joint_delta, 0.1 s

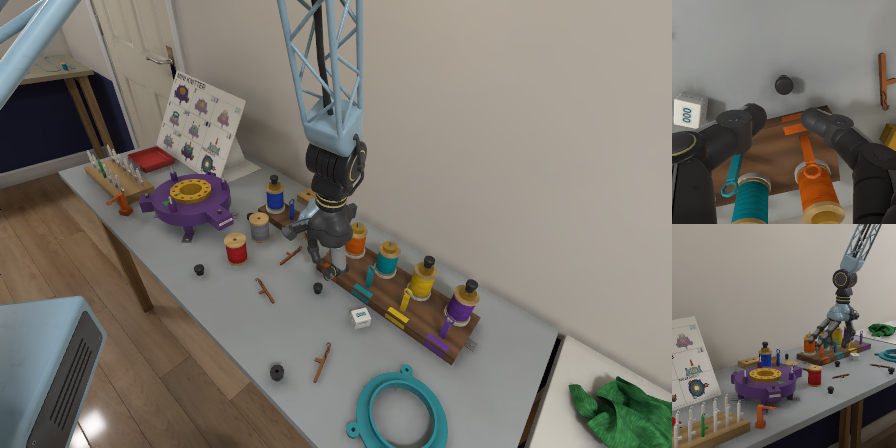R joints 66 41 13 119 -14 21 -62, 397 -447 102, 5 3 -100, 94 34 6, 30, tips 0 -28 175, 30 125 157, 0 25 178, -30 125 157. Torso joints 578. Base. Camera -113 -321 645, 75 -22 -63, -22 -97 8

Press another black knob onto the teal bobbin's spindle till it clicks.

R491518492500494482503500t500500500i500500500m500500500r500500500 B500500500
